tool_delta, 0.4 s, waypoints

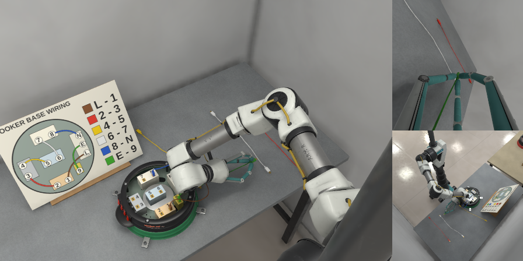R 203 1063 749, 76 41 51, 66 -46 -60, 7, tips 0 -10 199, 8 5 200, -9 5 199. Base. Camera 1127, 1 77 64, 100 -1 0

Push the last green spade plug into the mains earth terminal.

R508506497498502500501t500499500i500500500m500499500 B500500500
